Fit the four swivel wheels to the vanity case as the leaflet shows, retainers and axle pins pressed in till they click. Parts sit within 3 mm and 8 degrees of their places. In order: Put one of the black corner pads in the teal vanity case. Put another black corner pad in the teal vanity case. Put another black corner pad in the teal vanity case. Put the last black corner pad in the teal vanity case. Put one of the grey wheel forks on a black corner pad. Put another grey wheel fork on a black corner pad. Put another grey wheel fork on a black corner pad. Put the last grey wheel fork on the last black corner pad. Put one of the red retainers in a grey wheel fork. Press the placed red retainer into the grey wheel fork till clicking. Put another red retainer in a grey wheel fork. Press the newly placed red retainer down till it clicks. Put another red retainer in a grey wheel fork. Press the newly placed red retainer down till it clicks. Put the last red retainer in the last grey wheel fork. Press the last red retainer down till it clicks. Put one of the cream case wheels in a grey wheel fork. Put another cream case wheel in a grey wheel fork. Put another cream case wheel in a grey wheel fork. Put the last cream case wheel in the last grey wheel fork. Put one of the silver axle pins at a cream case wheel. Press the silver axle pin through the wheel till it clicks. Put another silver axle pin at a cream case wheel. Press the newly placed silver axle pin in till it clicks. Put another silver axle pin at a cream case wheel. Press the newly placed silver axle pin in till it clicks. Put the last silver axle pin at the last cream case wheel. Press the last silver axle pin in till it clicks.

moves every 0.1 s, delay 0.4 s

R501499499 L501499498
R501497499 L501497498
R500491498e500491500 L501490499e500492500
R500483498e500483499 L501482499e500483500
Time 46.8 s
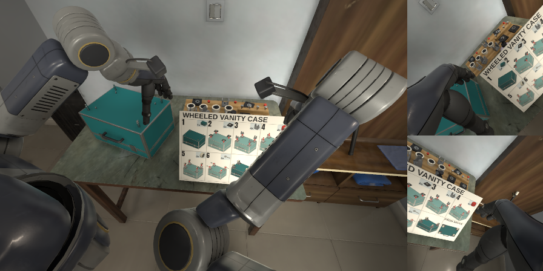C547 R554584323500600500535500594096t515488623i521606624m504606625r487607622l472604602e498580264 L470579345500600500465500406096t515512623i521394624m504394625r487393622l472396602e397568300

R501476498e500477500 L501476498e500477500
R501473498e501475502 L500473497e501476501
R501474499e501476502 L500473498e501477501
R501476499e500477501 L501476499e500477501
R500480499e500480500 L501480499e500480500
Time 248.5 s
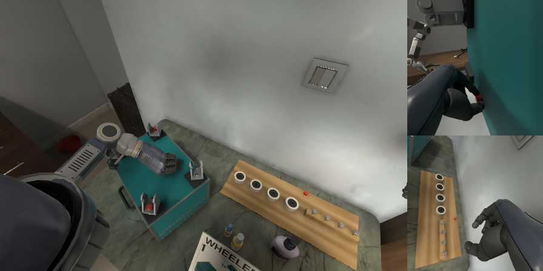C547 R624602288500600500459500591016t515525625i515569626m506543575r490540566l478539560e623586199 L476638339565561545443500582004t516467625i515439626m507456568r490459561l479460555e399607271

Lt500519499i500487500m500500502r500501503
Lt500512499m500500502r500501503l500500502
Lt500502500i500497500m500500504
Lr500500502l500500502
hold
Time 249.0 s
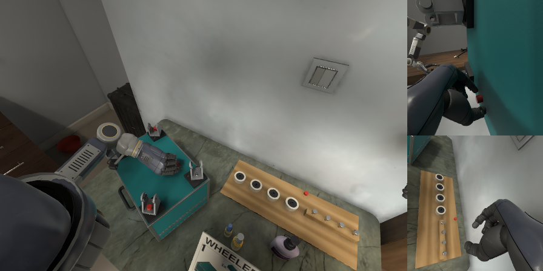C547 R624602288500600500459500591016t515525625i515569626m506543575r490540566l478539560e623586199 L476638339565561545443500582022t515479624i515428626m507456570r490459562l479460556e399607271

Lt500498500l500501501
hold
Ll500501501
hold
L498494498
L496485496
L496480497498501505500
L500481499493502513500e488471528
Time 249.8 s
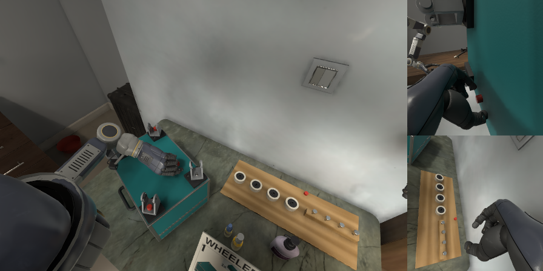C547 R624602288500600500459500591016t515525625i515569626m506543575r490540566l478539560e623586199 L476638339565561545443500582030t515484624i515423626m507456574r491460565l478461559e399607271

L506483502489503520500e491460547
L509485505486504524500e500456558
L510486506485505525500e511456561
L510486505485504525500e521457559
L510487505486504524500e528461553
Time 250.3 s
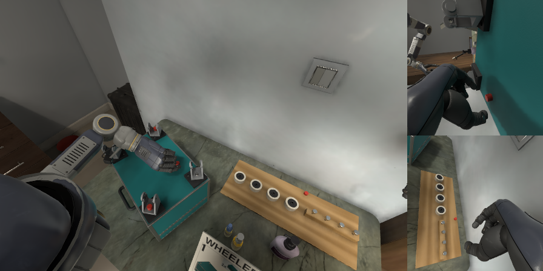C547 R624602288500600500459500591016t515525625i515569626m506543575r490540566l478539560e623586200 L475632338562566543444499583030t515484624i515423626m507456574r491460566l478461560e396601275

L509488504487504523500e534467547
L508490504489503520500e533473537
L506492503492502515500e528483526
L503495501496502509500e517490514
Le508497506
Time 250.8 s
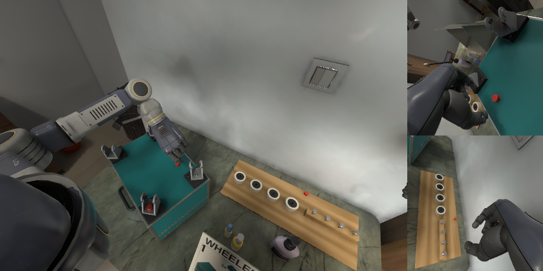C547 R624602288500600500459500591016t515525625i515569626m506543575r490540566l478539560e623586199 L479625340523596514452499588030t515484624i515422626m507456574r491460566l478461560e403578306

L499500499500500500500
hold
hold
L496509497t499495500i500506500
L493519495499501500500
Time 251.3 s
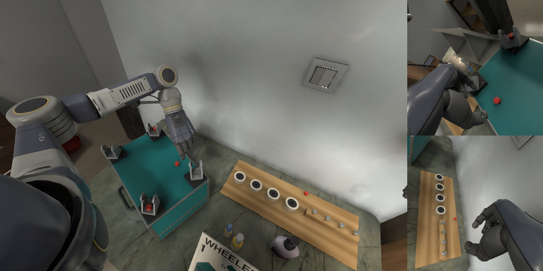C547 R623602288500600500459500591016t515525625i515569626m506543575r490540566l478539560e623586199 L481622341500600501456499590030t515484624i515423626m507456574r491460566l478461560e414569318

L492525495t500496500i500506500
L492528496500501500500t500496500i500506500e498512496
L494526497i500506500e499510497
L497520498t500497500i500506500e501508499
L499511498t500496500i500506500
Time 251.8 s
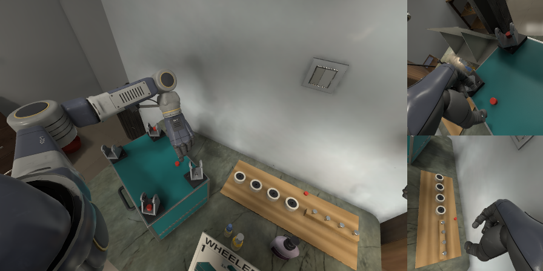C547 R624602288500600500459500591016t515525625i515569626m506543575r490540566l478539560e623586199 L479626340500600500456500590024t515481624i515427626m507456574r491460566l478461560e413572317

L500503499t500496500i500506500
Lt500496500i501506500
Lt500496500i501507499
L499501500t500496500i501508499
Lt500496500
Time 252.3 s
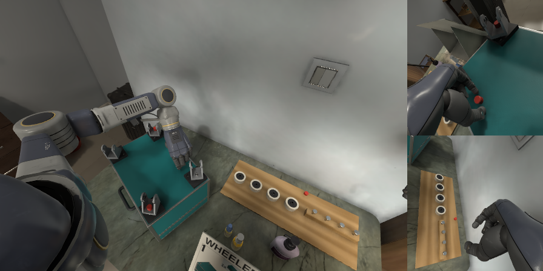C547 R624602288500600500459500591016t515525625i515569626m506543575r490540566l478539560e623586199 L477638339500600500457500590016t515476624i515435626m507456574r491460566l478461560e413577316

Lt500496500i501505500
Lt500497499i500503499
Lt500495499i501506498m500500497r499499498l501500498
Lr500500497
Lt500493499i501508498m500500497l501500497
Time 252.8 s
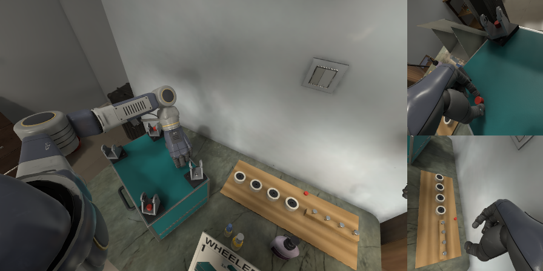C547 R624602288500600500459500591016t515525625i515569626m506543575r490540566l478539560e623586199 L477638339500600500457500590007t515471624i516442626m507456574r491460566l478461560e413577316

Lt501493498m500500497r500500497
Lm500500497r500500497l500500498
Lm500500497l500500498
L499500500
L499493500m500500498r499499499l500499498
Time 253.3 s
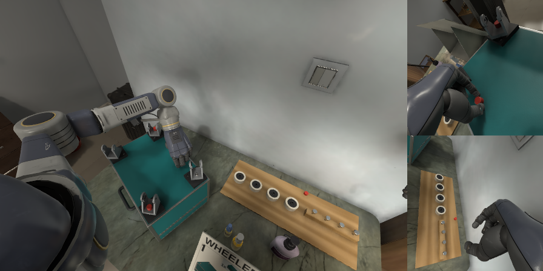C547 R624602288500600500459500591016t515525625i515569626m506543575r490540566l478539560e623586199 L477638339500600500457500590006t515470625i516443626m507456571r490460563l479461557e413577316

L500483499
L504471495500503500500t501495499i501505498
L509463491500506500500m500500501r500499500e506481508
L517459486500510500500l500500501e511479511
L523461482500513500500e516480513
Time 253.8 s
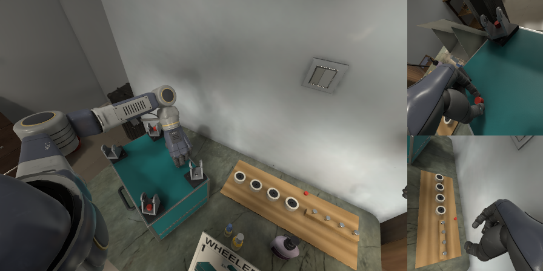C547 R624602288500600500459500591016t515525625i515569626m506543575r490540566l478539560e623586199 L477637339500600500457500590005t515470624i516444626m507456567r490460560l479461555e413576316

L528475478500514500500e522487515
L530490477500514500500e526497515
L524501481500511500500e523502512
L516506487500506500500e515504507
L507505493500503499500e507504503
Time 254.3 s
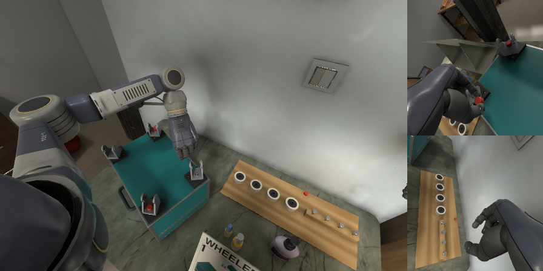C547 R624602288500600500459500591016t515525625i515569626m506543575r490540566l478539560e623587199 L483620335500600500468500595006t515470624i516444626m507456567r490459560l478460554e417568320

L501502497e502500501
Le502499501
hold
hold
hold
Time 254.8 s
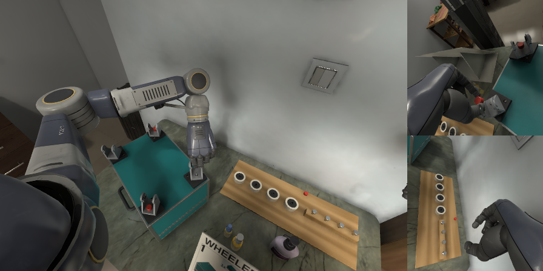C547 R623602288500600500459500591016t515525625i515569626m506543575r490540566l478539560e623587199 L495617325500600500487500599006t515470624i516443626m507456568r490458560l478460555e425567325

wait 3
L499506498
L498513496500499500500
L498519496
L499521497
L499519498
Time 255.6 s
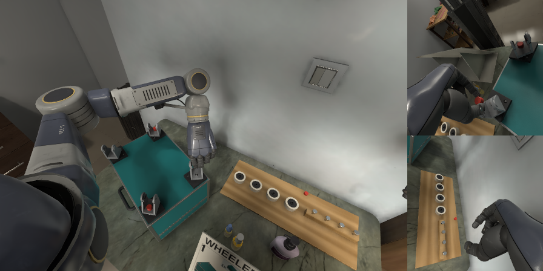C547 R624602288500600500459500591016t515525625i515569626m506543575r490540566l478539560e623586199 L496617325500600500487500599006t515470624i516443626m507456568r490458560l478460555e426567325

L499516499500500500500e504505501
L499513500
L499509500
L499505499
hold
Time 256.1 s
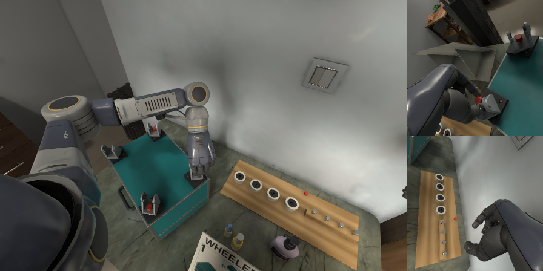C547 R624602288500600500459500591016t515525625i515569626m506543575r490540566l478539560e623586199 L495627324500600500486500599006t515470624i516444626m507456568r490458560l478460555e425573324

hold
L499499500t500496499i500504499
L499500501t500499500i500501500
L499500502t500501500i500499500
L499499501t500502500i500498500
